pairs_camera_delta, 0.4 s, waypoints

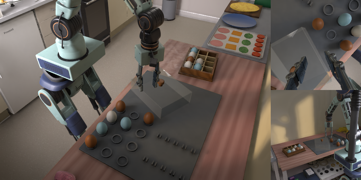R 52 -25 894, 0 74 68, -93 25 -27, 52. Base. Camera 720, 0 -74 -67

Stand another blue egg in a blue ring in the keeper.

position x=-89 y=+109 z=-69 rotation rx=-0.5 ry=-0.3 rz=+0.3 | base forward=+0 left=+0 turn_left=+0.0
